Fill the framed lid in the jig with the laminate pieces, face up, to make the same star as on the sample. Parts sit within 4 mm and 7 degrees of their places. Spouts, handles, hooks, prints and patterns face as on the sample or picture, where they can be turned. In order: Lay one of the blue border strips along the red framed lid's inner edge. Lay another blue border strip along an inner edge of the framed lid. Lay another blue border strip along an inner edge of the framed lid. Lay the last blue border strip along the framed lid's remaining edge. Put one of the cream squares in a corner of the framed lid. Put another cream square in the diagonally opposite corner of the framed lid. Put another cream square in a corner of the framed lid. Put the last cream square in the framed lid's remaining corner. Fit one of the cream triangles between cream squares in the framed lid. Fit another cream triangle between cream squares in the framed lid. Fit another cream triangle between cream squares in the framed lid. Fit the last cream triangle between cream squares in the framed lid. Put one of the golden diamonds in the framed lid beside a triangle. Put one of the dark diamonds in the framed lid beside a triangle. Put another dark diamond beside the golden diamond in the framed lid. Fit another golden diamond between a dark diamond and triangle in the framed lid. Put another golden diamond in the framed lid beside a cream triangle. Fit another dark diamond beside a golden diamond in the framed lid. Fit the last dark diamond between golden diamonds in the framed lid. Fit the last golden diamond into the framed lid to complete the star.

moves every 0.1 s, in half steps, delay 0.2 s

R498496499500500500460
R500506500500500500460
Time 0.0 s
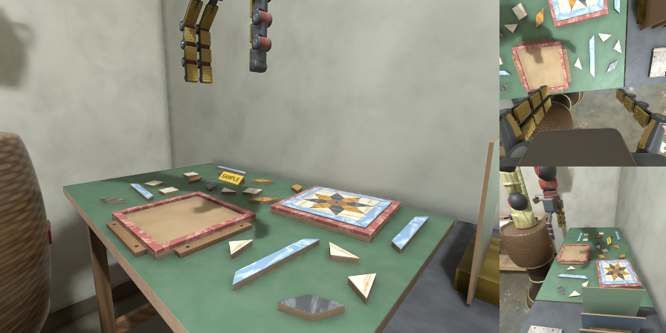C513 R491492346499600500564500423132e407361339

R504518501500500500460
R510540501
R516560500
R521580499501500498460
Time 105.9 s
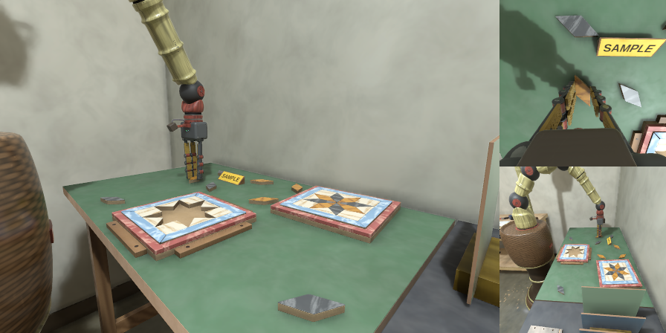C513 R452555474500600500573500432031e418407414

R503448436500516500500
R502458414499522502500
R503474397499526502500
R504488385498530499500
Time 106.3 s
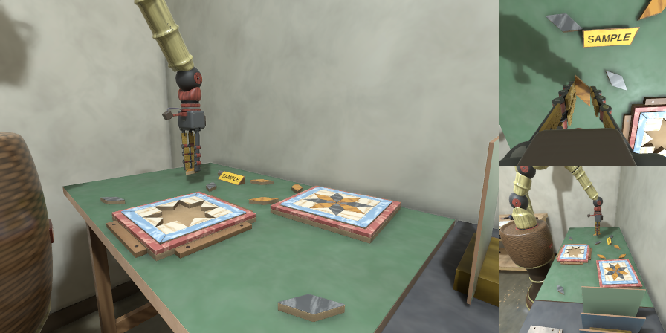C513 R452546464500600500567500426031e416398407

R503496381498532499500
R503498381498530499500
R503498381498530501500
R503498381498532501500
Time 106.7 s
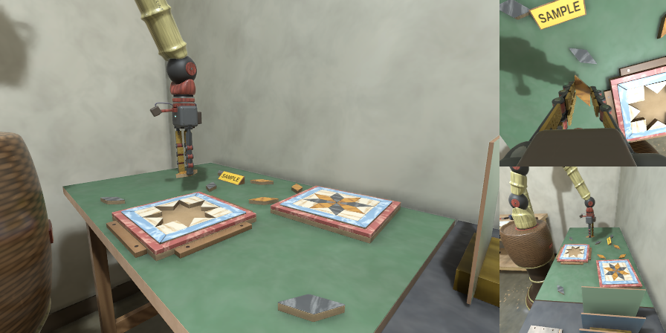C513 R452543440500600501549501413031e416388394

R505498381498532499500
R503500379498530499500
R503504381498530499500
R502512383498530499500
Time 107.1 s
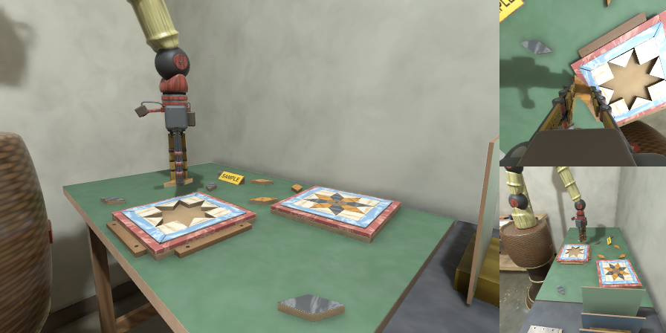C513 R453544418499600500530501405031e418383381

R503518395498528499500
R503520412498524499500
R503518436498516499500
R502512461498510499500
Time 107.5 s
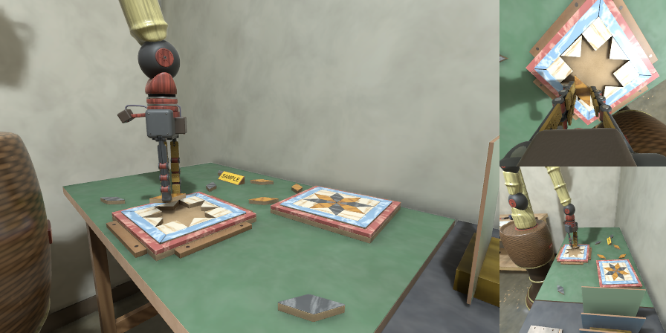C513 R453547391499600501506501400031e420381369

R503504482
R500500494
hold
hold
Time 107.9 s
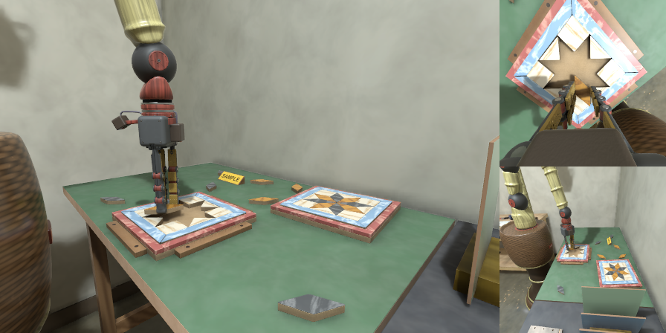C513 R454549384499600500499500400031e423382365

hold
R499500498500502500500
R499506498
R498508499
R498508499
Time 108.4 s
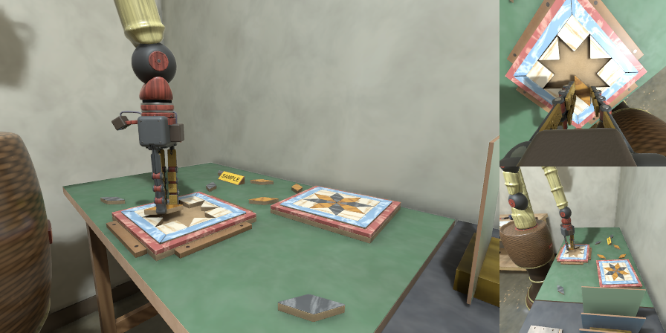C513 R453550384499600500499500400031e423382366

R499504498
R497502497
R497500497
R497500497
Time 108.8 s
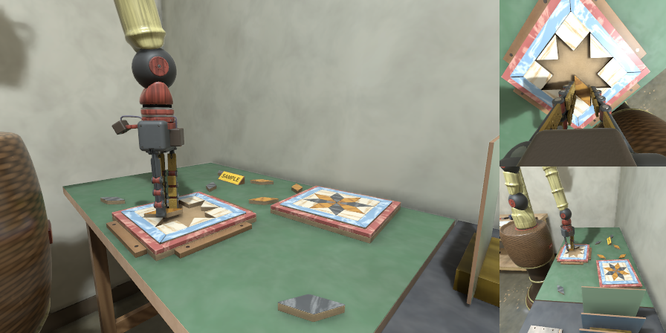C513 R453552384499600500499500400031e425384367

hold
hold
hold
R499498498502502501513
Re512498509
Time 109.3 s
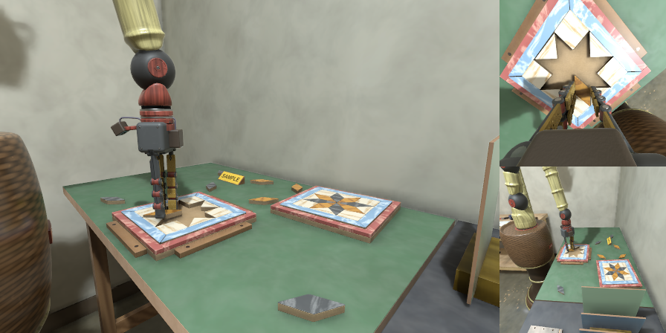C513 R453552384499600500498500400031e425384367

R499498498500500500500
hold
hold
hold
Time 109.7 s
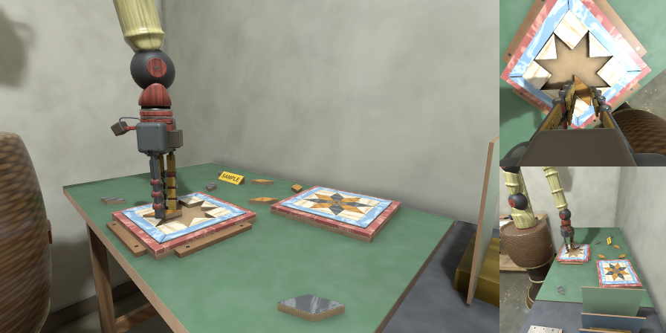C513 R453552384499600500498500400031e426384367

hold
hold
R499494498
R499486498
R506476493
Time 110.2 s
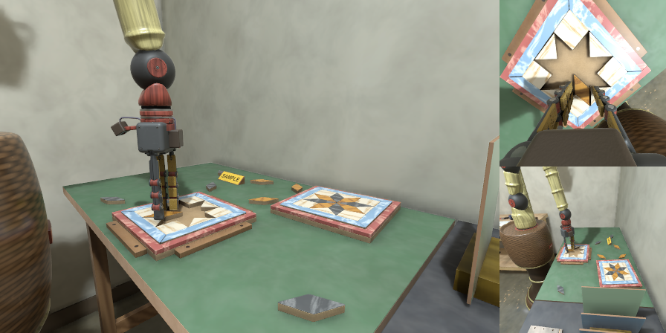C513 R453552384499600500498500400044e426384367

R517466482500498500500
R534464466500494500500
R551468447500490500500
R570476432500488500500
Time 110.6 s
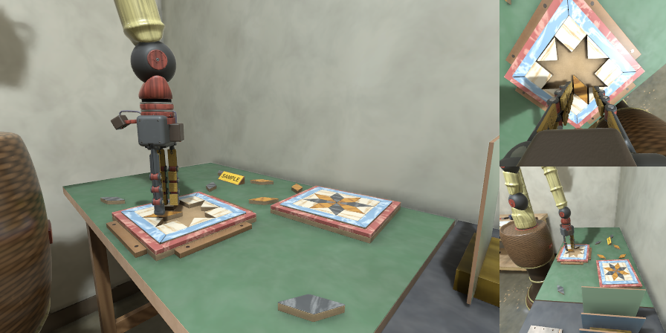C513 R454548382499600500498500400044e424381364

R579486420500488500500
R583496415498488499500
R585498413499486498500
R585498413499486498500
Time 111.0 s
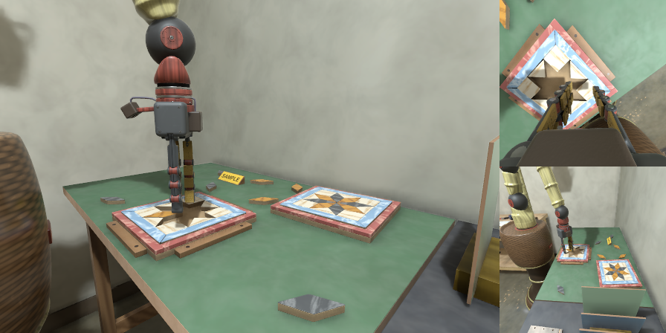C513 R468543369499600501507501400044e428379354

R585498413498486499500
R585498415496486499500
R585498415497486497500
R582506416499486498500
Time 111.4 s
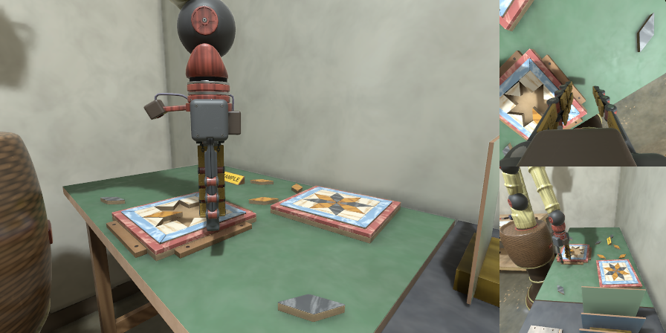C513 R487543351499600501517502401044e437383343

R584518417499486498500
R579530422496486499500
R568536431496488499500
R551534447499492498500
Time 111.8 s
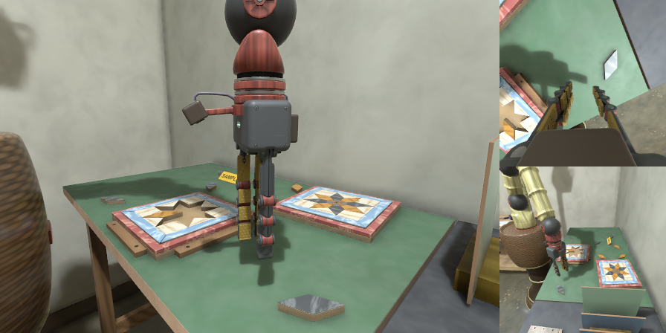C513 R503545335499600501526502403044e447390333

R532528465499494498500
R517516482
hold
hold
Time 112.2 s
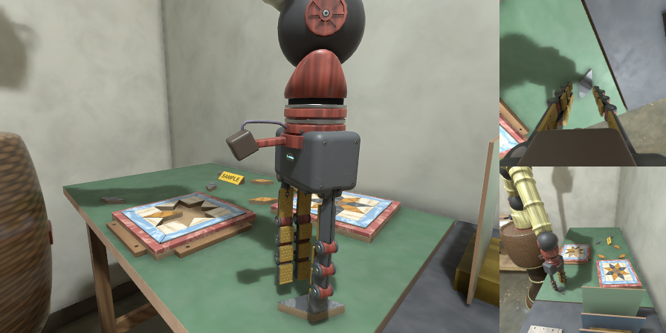C513 R517553321498600501533501406044e456399327

hold
hold
hold
R498496501
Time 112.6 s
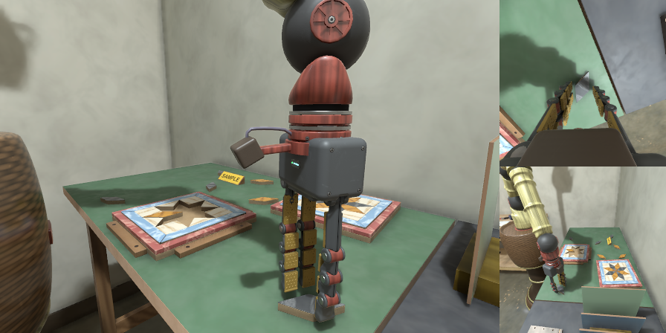C513 R518554320499600500534500406044e456400326

R495496503
hold
hold
hold
R498506499500500500483
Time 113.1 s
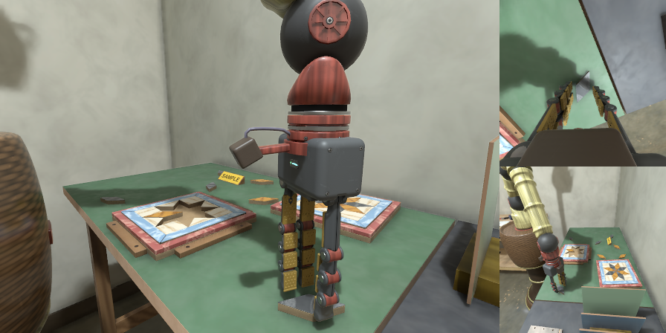C513 R518554320499600500534500406044e456400327

R498514499
R498510501
R498500501
hold
hold
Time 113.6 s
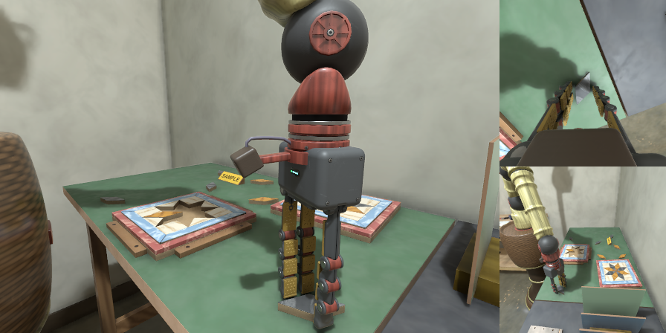C513 R518557320499600500534500406044e458402326

hold
hold
hold
hold
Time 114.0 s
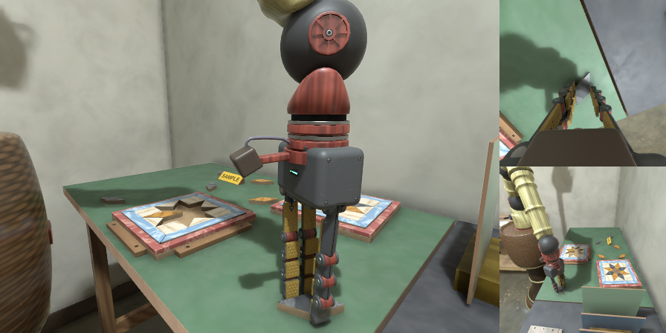C513 R518556320499600500534500406031e457402327

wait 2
R498486499
R495472503
R488458513500502500500
R476450529500504500500
R462450550500508500500
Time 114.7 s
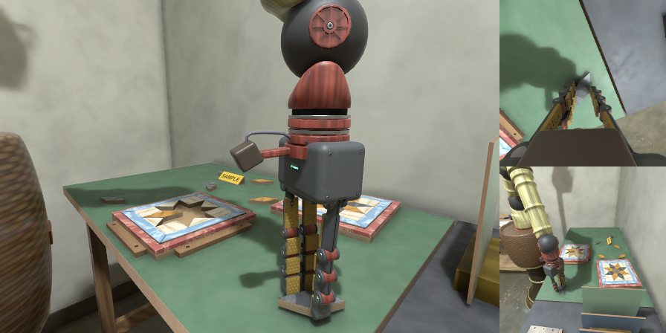C513 R518554320499600500534500406031e456400327

R446456568500510500500
R434474584500512500500
R430488593502514501500
R427496596501516502500
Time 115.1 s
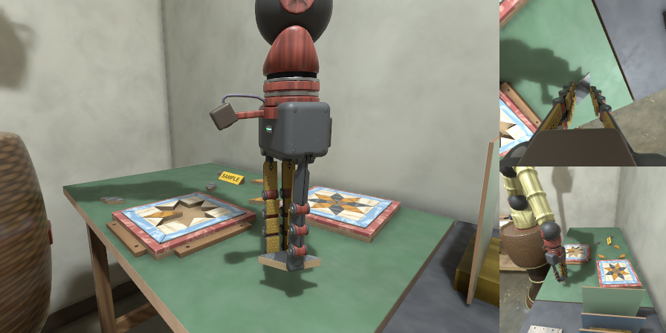C513 R510545330500600499529499404031e448390333

R427496596501516502500
R426498598502516501500
R426500598502516501500
R424506598504516501500
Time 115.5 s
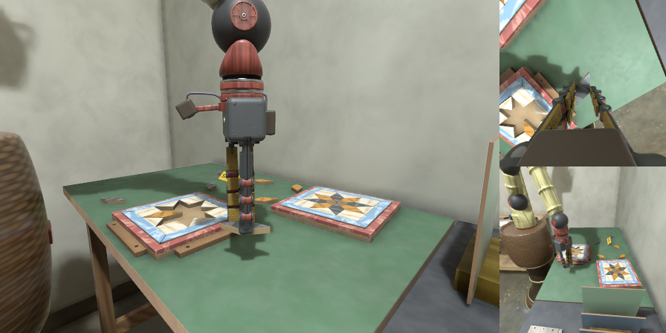C513 R497543348500600499519499402031e440385344

R427512596504516501500
R434518586502514501500
R446522570502510501500
R462518550504508501500
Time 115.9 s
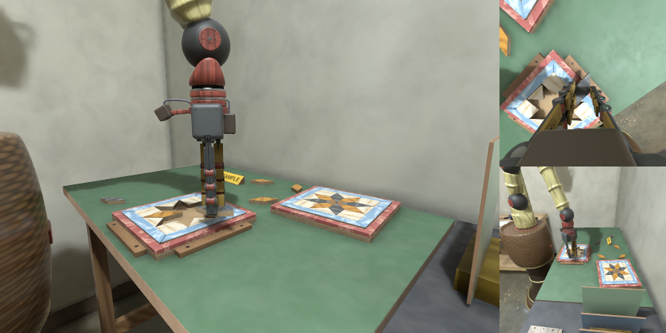C513 R482545369500600499507499400031e434383356

R477512531
R488504513502502501500
hold
hold
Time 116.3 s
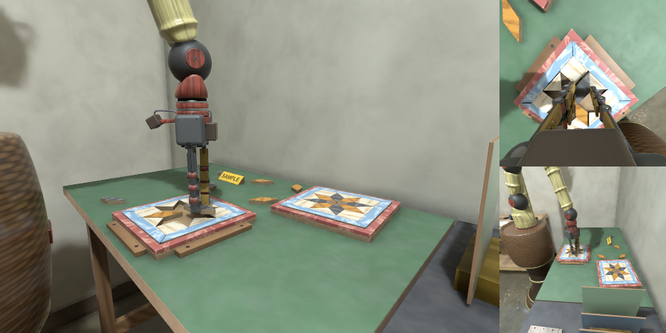C513 R471549384500600500500500400031e432385364

hold
hold
R501498498
hold
R501498498
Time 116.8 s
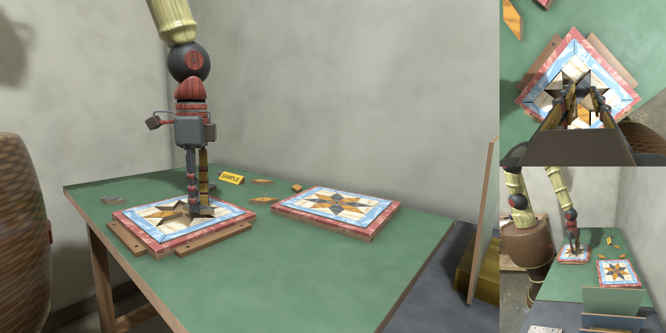C513 R471549384500600500500500400031e431385364

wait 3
R499500498500502500500
R499504498
R499508498500502500500
R499508498
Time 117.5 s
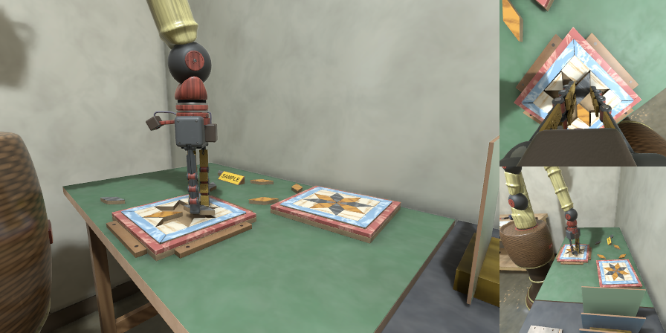C513 R471550384500600500499500400031e432385364

R501504498
R501502498
R501500498
R501500498
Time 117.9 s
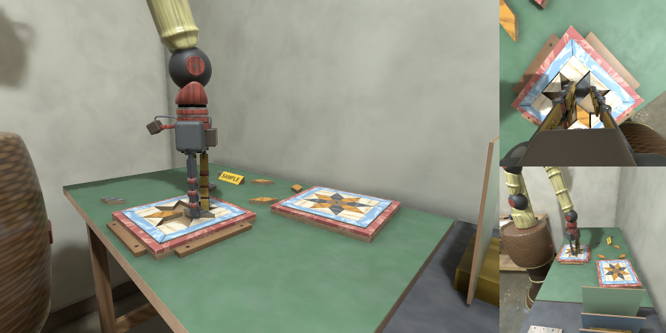C513 R471552384500600500498500400031e433387365

hold
hold
hold
hold
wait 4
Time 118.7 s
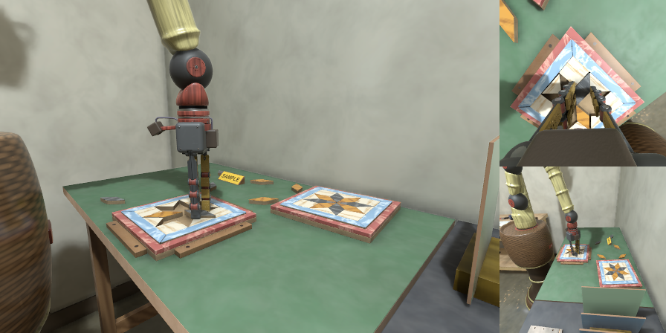C513 R472552384500600500498500400031e434387365

R498498499500500500513
hold
hold
hold
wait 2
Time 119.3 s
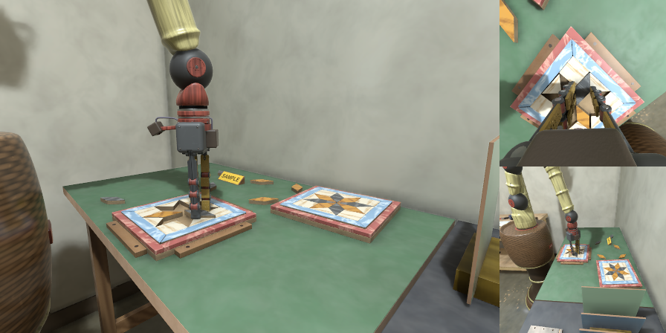C513 R472552384500600500498500400031e434387365

hold
hold
R499494498
R499486498
R491476502
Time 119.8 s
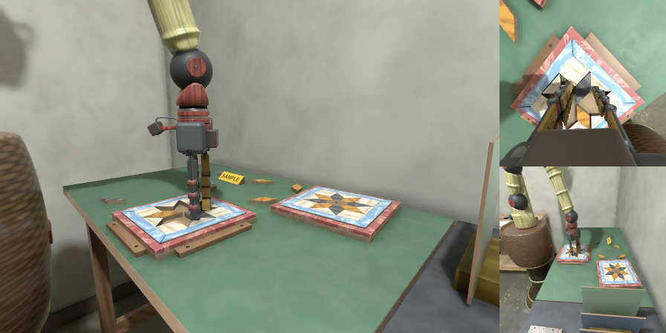C513 R472552384500600500498500400044e434387365

R479466509
R459464520500498500500
R437466533500496500500
R418476542500494500500
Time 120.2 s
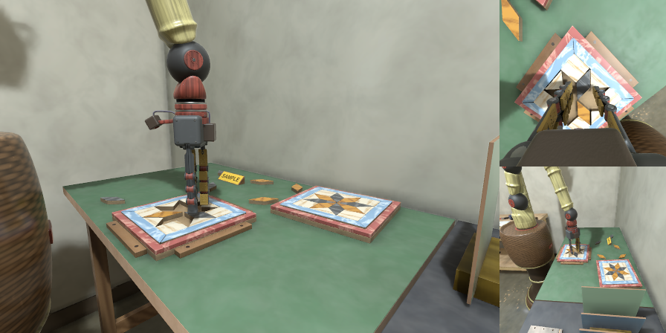C513 R470549384500600500498500400044e430384364

R404488549502494501500
R397496551501494502500
R397498551501494502500
R399498552501492502500
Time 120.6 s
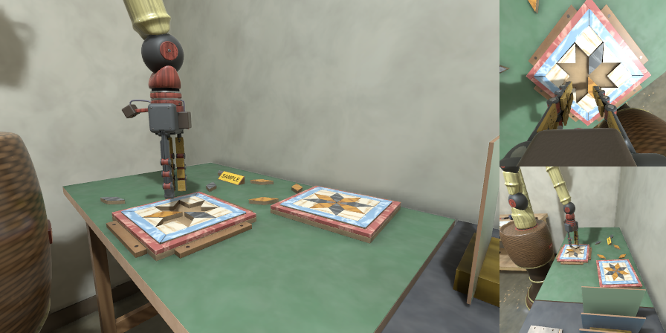C513 R453543393500600500502500400044e419379368

R399498552501492502500
R397506551501494502500
R397518551501494502500
R404530549501494502500
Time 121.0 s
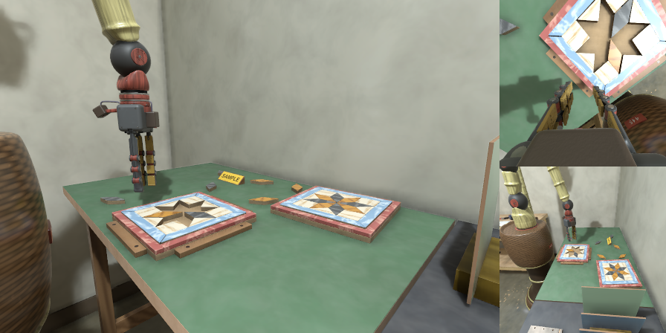C513 R432543405500600499507499400044e407377375

R416538542501494502500
R436536530
R457528520503498503500
R477516510
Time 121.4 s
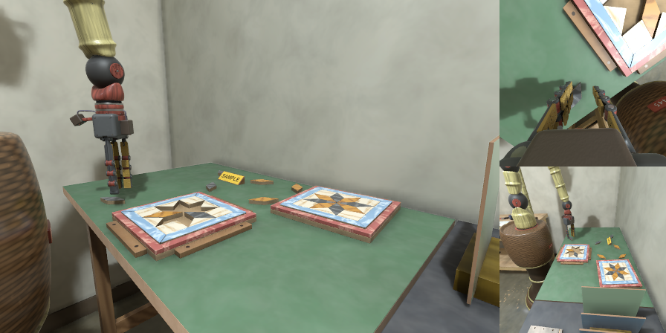C513 R412550415501600499511499401044e398381387

R489504501
hold
hold
hold
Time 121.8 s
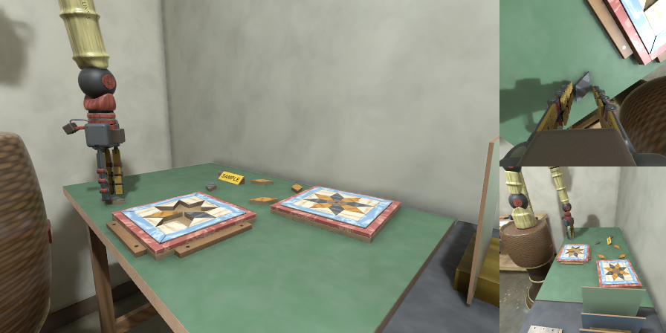C513 R406554418500600500512500401044e395384391

R500508500500500500483
R501514498
R501510498
hold
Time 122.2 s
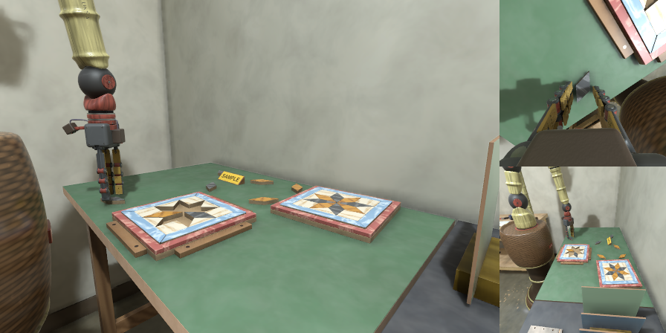C513 R405555419499600500512500401044e396385392

hold
hold
hold
hold
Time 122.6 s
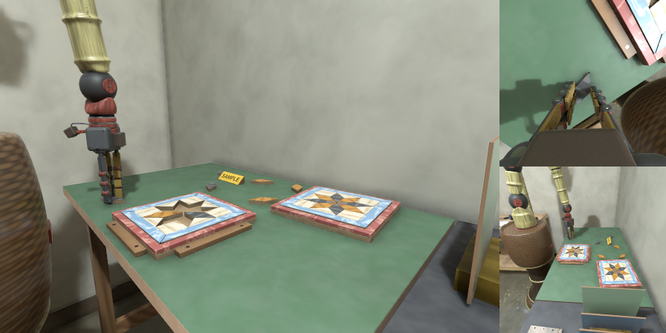C513 R405556419499600500512500401031e396386393

hold
hold
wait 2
R499486498
R501474496
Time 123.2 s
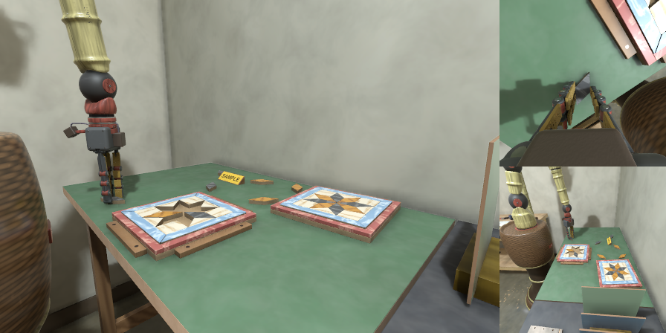C513 R405556419499600500512500401031e396386393

R515460490
R532452480500502500500
R554450467500504500500
R574458456500506500500
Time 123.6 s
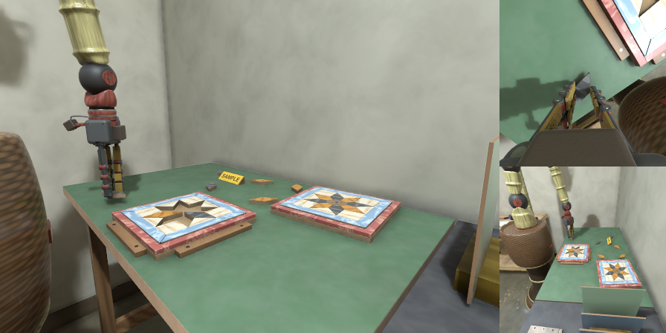C513 R407550418499600500512500401031e396382389

R591476446498508499500
R604492443499508498500
R607506440499508498500
R605512439497510497500
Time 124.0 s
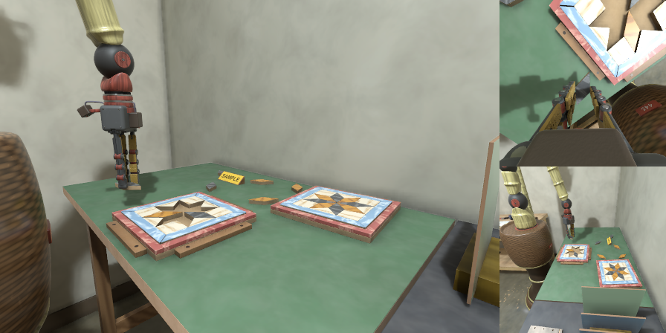C513 R424544408498600501507501400031e402377378

R594518444497508497500
R579520453499506498500
R555518465499504498500
R533512478499502498500
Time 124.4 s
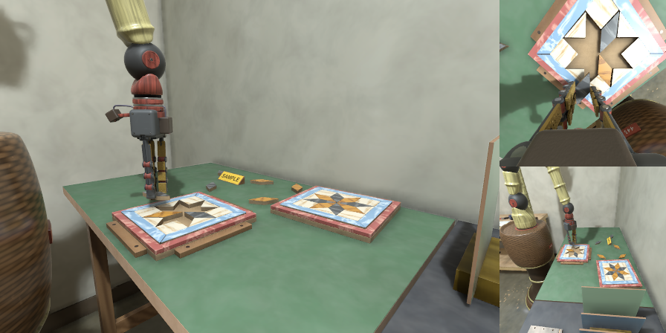C513 R445547396498600501501501400031e416379372

R515506490
hold
hold
hold
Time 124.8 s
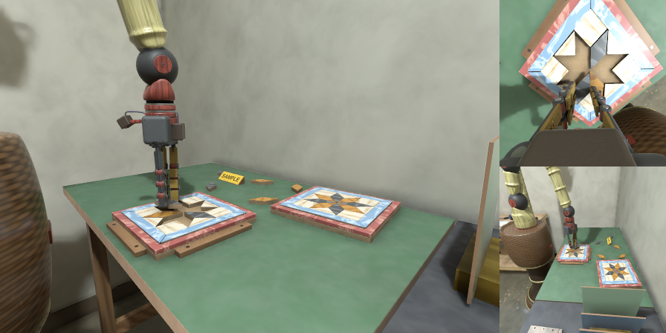C513 R452550392499600500500500400031e422382370

hold
R501502498500502500500
R501506498500504500500
R501506498
R499506498
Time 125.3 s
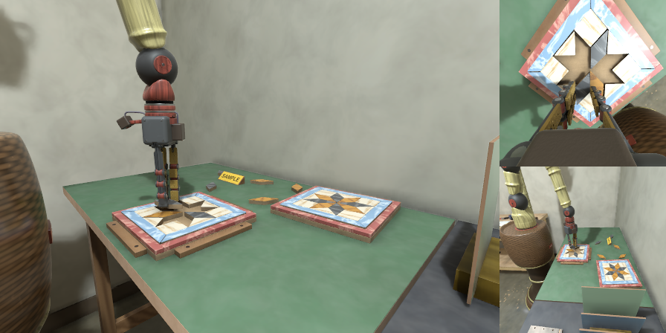C513 R452550393499600500500500400031e422383371

R499506498
R499504498
hold
hold
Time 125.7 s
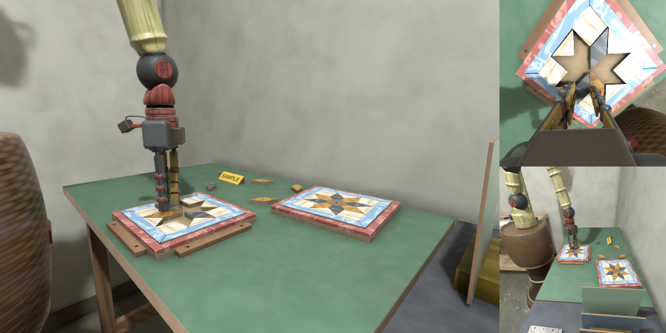C513 R452552393499600500498500400031e423384372

R499498498
hold
hold
R501498498
R501498498500500500513
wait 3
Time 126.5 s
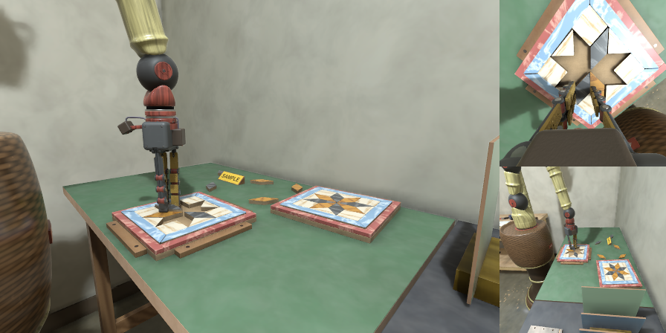C513 R452552393499600500498500400031e424385372

hold
hold
hold
hold
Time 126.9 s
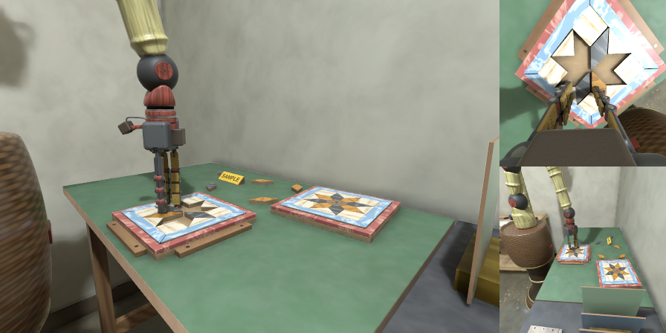C513 R452552393499600500498500400044e424385372

R499494498
R499486498
R505476503
R514466516
R529464537500498500500
R545468558500494500500
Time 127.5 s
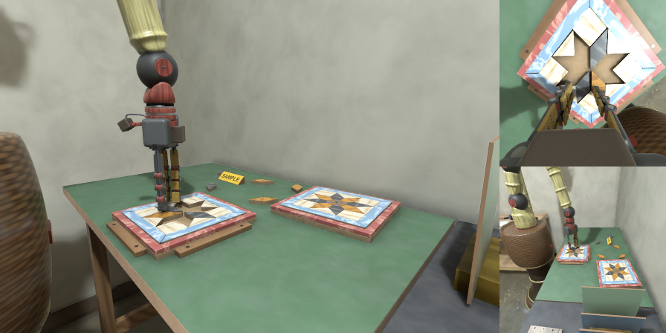C513 R452551393499600500498500400044e422383371

R558476576500494500500
R567486588502494501500
R572494594502492501500
R572496594502492501500
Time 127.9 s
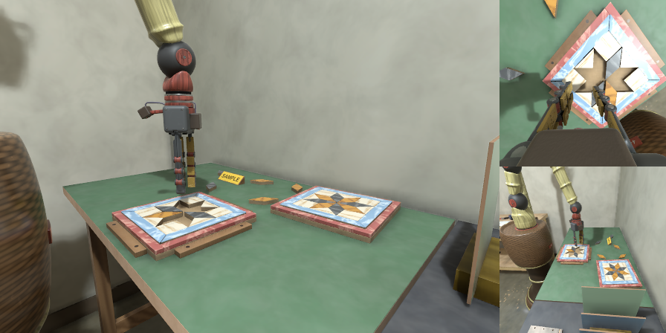C513 R460544402500600500501500400044e423382374

R570496593501492498500
R572496594501492498500
R572496594502492499500
R572498594502492499500
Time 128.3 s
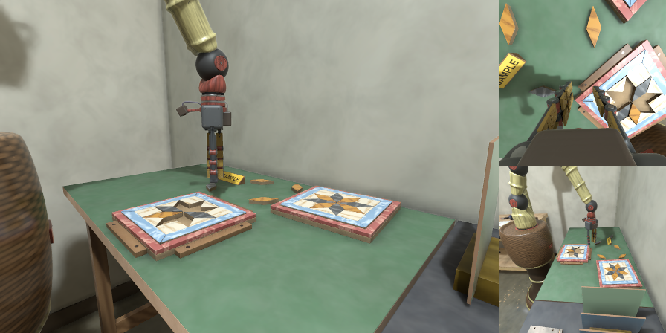C513 R477544426499600499507499400044e430390384

R573506592502492499500
R573518592502492499500
R568528587502492499500
R558536576502494499500
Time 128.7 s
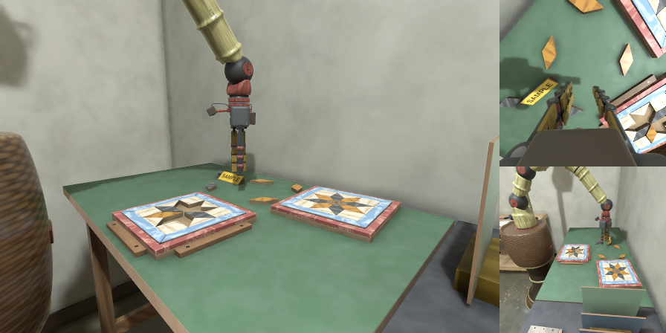C513 R494544447499600499513499401044e438402395

R545536558502496499500
R530526535
R516514517503498497500
hold
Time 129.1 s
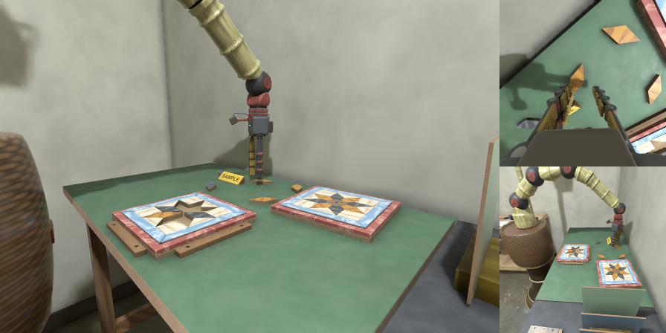C513 R506552464498600499518499402044e446420405

hold
hold
R501498498
R501502498502500501483
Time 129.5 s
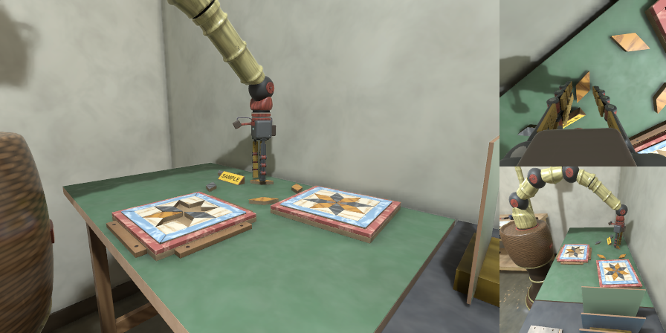C513 R509554466500600499519500402044e447424406

R501510498
R499512496
hold
hold
